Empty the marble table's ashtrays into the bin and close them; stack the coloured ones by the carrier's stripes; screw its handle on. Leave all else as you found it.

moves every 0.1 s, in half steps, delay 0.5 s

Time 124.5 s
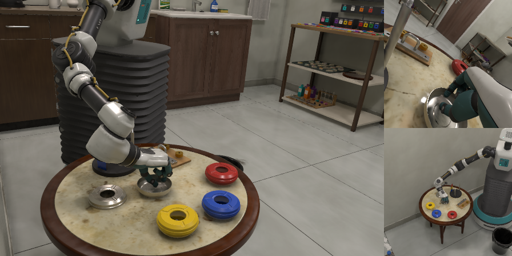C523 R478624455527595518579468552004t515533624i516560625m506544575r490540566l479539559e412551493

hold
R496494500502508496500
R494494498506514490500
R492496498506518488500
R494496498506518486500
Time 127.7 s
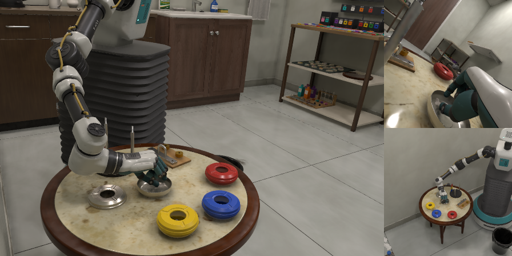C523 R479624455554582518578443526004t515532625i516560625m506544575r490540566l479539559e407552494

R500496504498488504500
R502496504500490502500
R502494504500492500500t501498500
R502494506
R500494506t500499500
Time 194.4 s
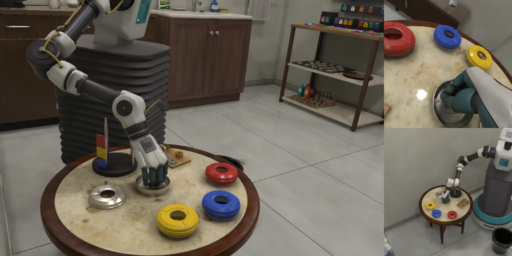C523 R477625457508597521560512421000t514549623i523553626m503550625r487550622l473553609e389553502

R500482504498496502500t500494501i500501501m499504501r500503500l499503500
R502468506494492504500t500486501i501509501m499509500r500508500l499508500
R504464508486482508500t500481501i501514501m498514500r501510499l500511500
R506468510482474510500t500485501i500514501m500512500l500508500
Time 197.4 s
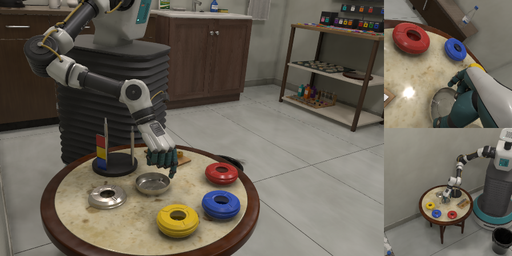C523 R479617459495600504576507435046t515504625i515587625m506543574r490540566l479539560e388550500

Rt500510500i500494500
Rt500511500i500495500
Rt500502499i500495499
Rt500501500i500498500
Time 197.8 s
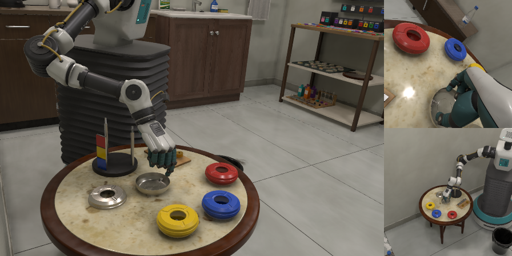C523 R479617459495600504576507435029t515515625i515574626m506543574r490540566l479539560e388550500

Rt500503499i500497499
Rt501511498i501492498m500500498r500500498l500500498
Rt500505500i500501500m500501500r500500499l500500499
Rt500504499i500497499
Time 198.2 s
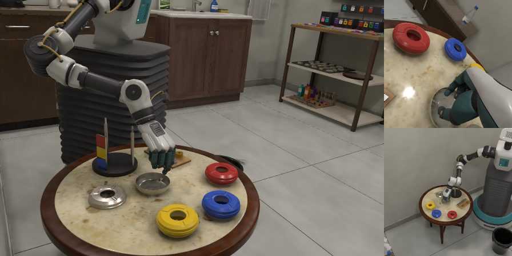C523 R479617459495600504576507435011t515526625i515563626m506543574r490540566l479539560e388550500

Rt500498501i499506501m500500501r500500501l500500501
hold
hold
hold
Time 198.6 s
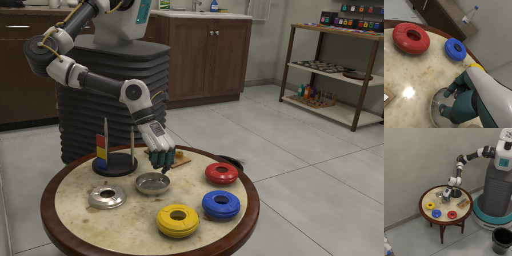C523 R479617459495600504576507435004t515531624i516558625m506543574r490540566l479539560e388550500

hold
hold
hold
hold
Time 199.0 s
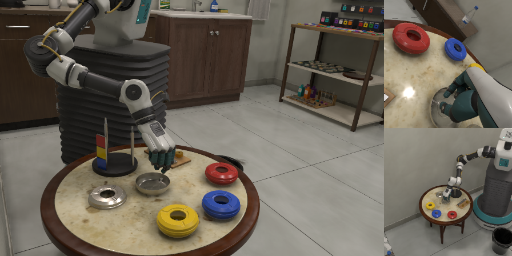C523 R479617459495600504576507435002t515534624i516558625m506544574r490540566l479539559e388550500

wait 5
R500498502
R500500502
R498502502
R498502502
R498502502
R500500500
R500502500
R500502502
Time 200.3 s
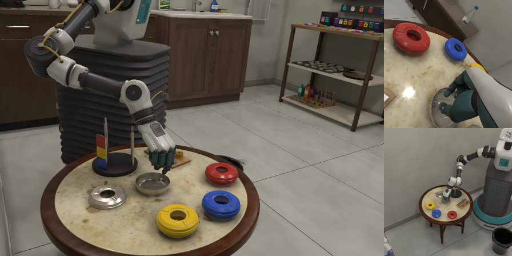C523 R479617459495600504576507435004t515533624i516560625m506544574r490540566l479539560e388550501

R498502502
R498500502
R500500502
R500502502
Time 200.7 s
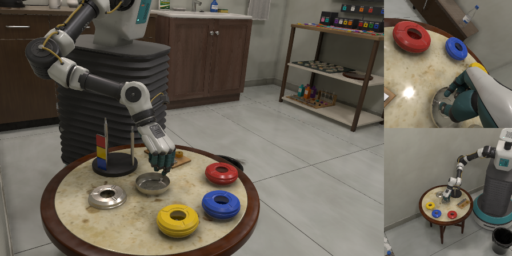C523 R479618459495600504576507435004t515533624i516560625m506544574r490540566l479539560e388552501

hold
hold
hold
R498500502510500494500
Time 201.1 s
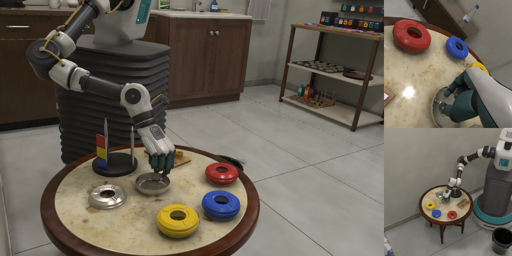C523 R479619459495600504576507435004t515533624i516560625m506544574r490540566l479539560e389553502

R496506502520498490500
R494510502524498486500
R494512504524498486500
R494512502516500490500
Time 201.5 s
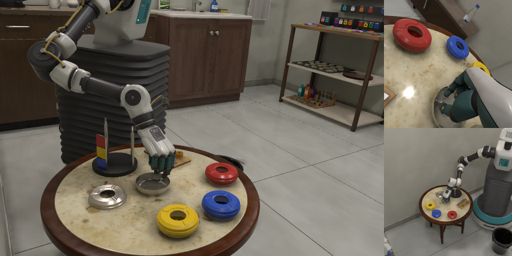C523 R479620459495600504576507435004t515533624i516560625m506544574r490540566l479539560e389554503

R498512502
R500510502
R500508502
R498504502
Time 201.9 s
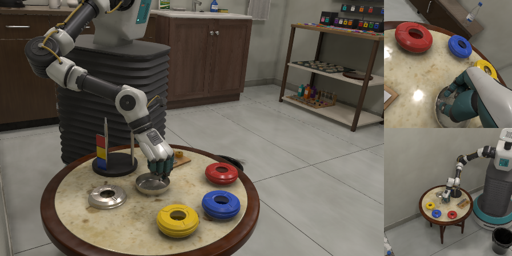C523 R479622460501599516577509437004t515533624i516560625m506544574r490540566l479539560e388550500

hold
hold
R500498502t500505500i501497500
hold
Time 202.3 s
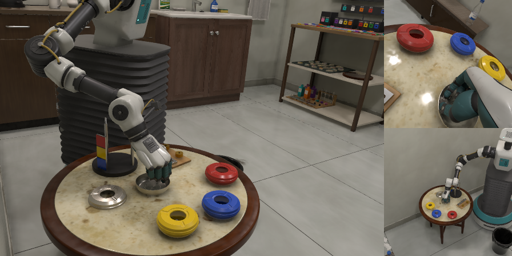C523 R478625460505597523578511438004t515533624i516560625m506544574r490540566l479539560e388550500

hold
R500498504t500504500i500501500
Rt500504500i499502500
Rt500504500
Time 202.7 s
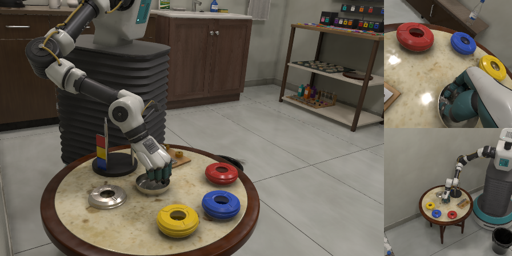C523 R478626460505597522578510438004t515533624i516560625m506544574r490540566l479539560e389551501

R500496502t500504500i499503501
Rt499505500
Rt500505500
hold
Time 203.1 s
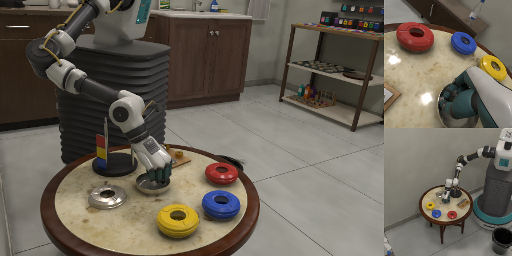C523 R479626460505597522578510438000t515538624i517557625m506544574r490540566l479539560e389551501

Rt500502499i500499500
Rt501506497i501494498m500500498r500500498l500500498
Rm500500497r500500497
Rm500500497l500500497
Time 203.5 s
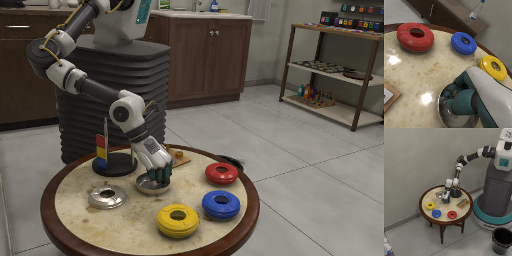C523 R479626460505597522578511438000t515543625i516558625m506544574r490540566l479539560e389552501

Rt501505498i501494498m500500497r500500497
R498496502498496504500t501507498i501493498m500500497l501501498
R496494500494490508500t501508497i501492498m500500497r500501498l501501498
R494494500490486514500t501510496i501491497m500500497r500501498l501501498
R494492500490486516500t501511496i501490496m500500497r500501498l500500498
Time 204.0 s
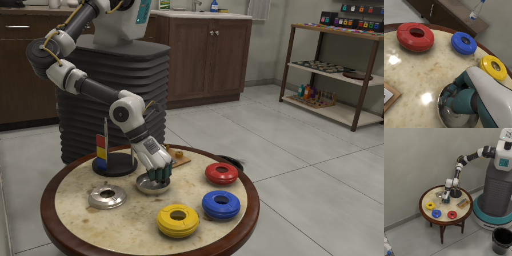C523 R479626460505597523578511438000t515546623i516556624m506544572r490540564l478539558e389552501

R496492500488486516500t501512495i502489495m500500497r500501497l500500498
R496492500486486516500t502513495i502488495l500500498
R496494502484484514500t502514494i502487495m500501498r500501498l500501498
R496496504480486514500t502514494i502486495m500501498r500501498
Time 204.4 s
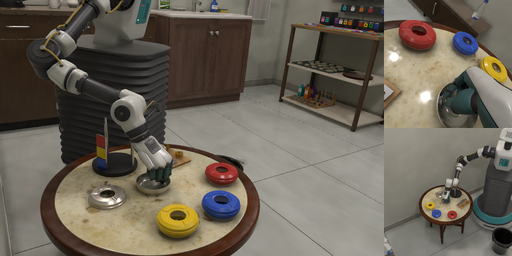C523 R478626460500598520580512441000t515546624i516556625m506544569r490541561l479540555e390552501

R496496504478486512500m500501498l500501498
R498496506476486512500t502514494m500500498r499501498
R500496504476486512500t501506498i501493498m500501497r499501498l500501498
R500498506476486512500t501500500i501499500m500500499l500500499
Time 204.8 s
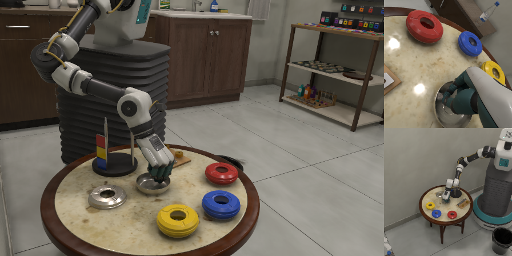C523 R477625459487599511584517448000t515546623i516556624m506544566r490542558l479541553e392555502

R498498504478486512500t501500499m500499502r500500501l501499501
R496498504480488510500m500498504r500499503l501499503
R498498504486492508500i500499499m500499504r500499504l501499503
Rm500500503r500499503l500499503
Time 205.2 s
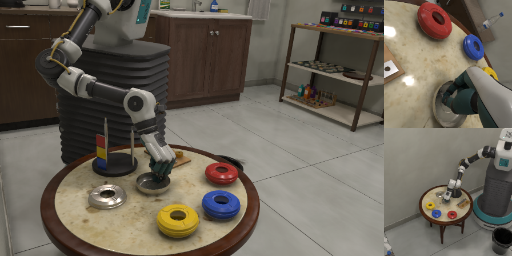C523 R476625459478597493587517454000t515547623i516556625m506545563r490543556l478542551e393560506

Rm500500502
R498496500i500498500
Rt500498501i500499501m500499507r500499506l501499505
R500494502t500489501i499504501m500500504r500499503l501499503
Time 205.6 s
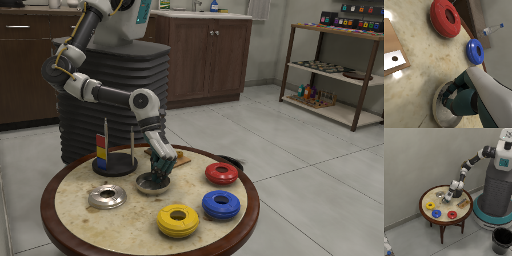C523 R475625459472593477590517460000t515544623i517557625m506544565r490542558l478541552e395566512

R500484502502502498500t500488501
R502474500508504494500m500500502r500500502l500500502
R502476498516510490500m500500502
R502484496522516486500t500499500
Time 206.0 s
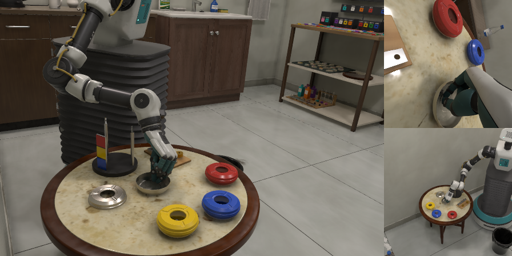C523 R475625459471592475590518460000t515545623i517557625m506544567r490541560l478540554e395567514

R504488496526518484500m500500501r500500501
R504490496526518484500
R502492498526518484500
R502492500524518482500
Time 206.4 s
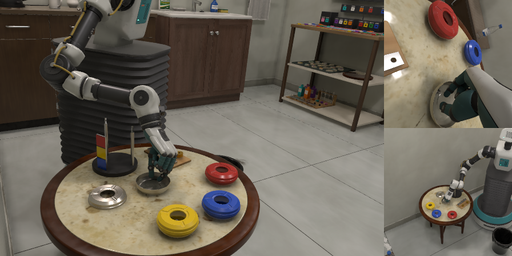C523 R476622459473594479590517459004t515533624i516561626m506544573r490540564l478539558e394564511

R502494500522520480500
R502496500520520478500
R500496500518518480500
R500496502516514484500
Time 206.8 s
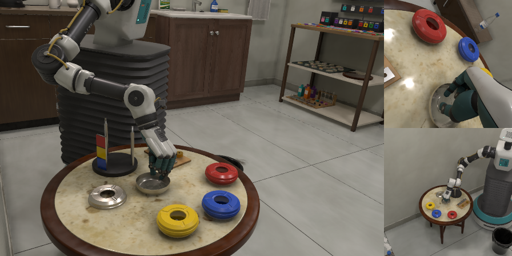C523 R477621459481598497586516452004t515533624i516561626m506543574r490540566l478539560e392556503

R500496502510508490500
R500496502
hold
hold
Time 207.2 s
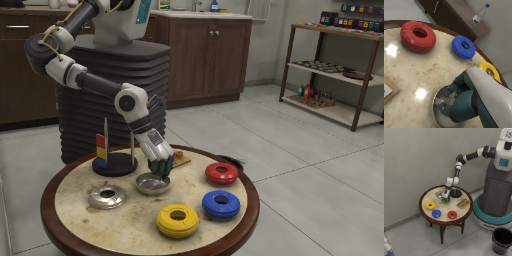C523 R478621459496599515581513443004t515533624i516561626m506543574r490540566l478539560e389548498

hold
R500504506500500496500
R502512508500500494500
R500514506
R500512502
R500508502
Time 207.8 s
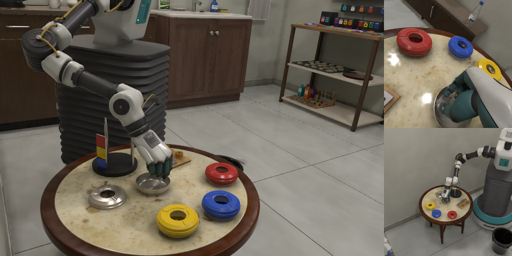C523 R479621459504597523578511438004t515533624i516561626m506543574r490540566l478539560e388545497

R500506502
R498502502
hold
hold
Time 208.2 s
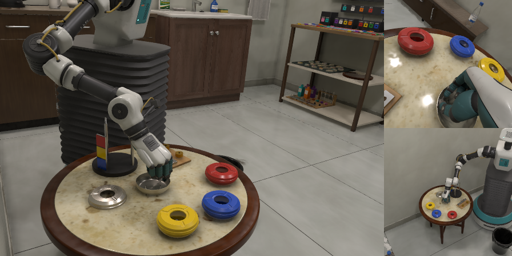C523 R479623460507597523578509438004t515533624i516561626m506543574r490540566l478539560e388548499

R500498504t500504500i500494500
hold
R500498506t500504500i501494500
R500498504t500504500i501494499
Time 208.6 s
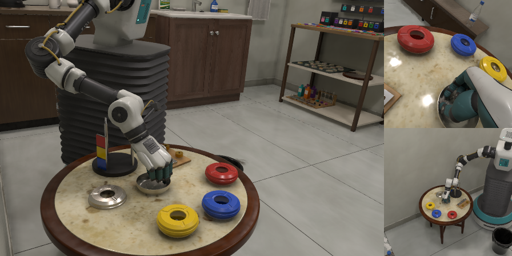C523 R479625460507597523578509438004t515533624i516561626m506543574r490540566l478539560e388551500

Rt500504500
Rt500504500i500499500
Rt500504500
Rt500505500
Rt500506500
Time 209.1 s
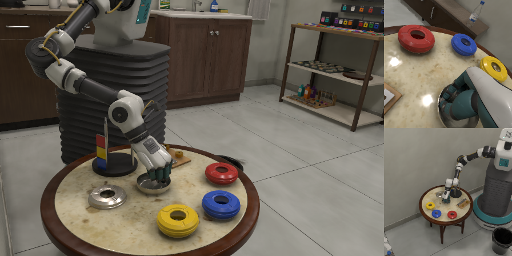C523 R479626460507597523578509438000t515536624i516555626m506543574r490540566l478539560e388551501

Rt500506500
Ri500498499
Rt502514494i503484494m500500499r500500499l501500499
Rt503524490i505473489m500500497r500500497l501500497
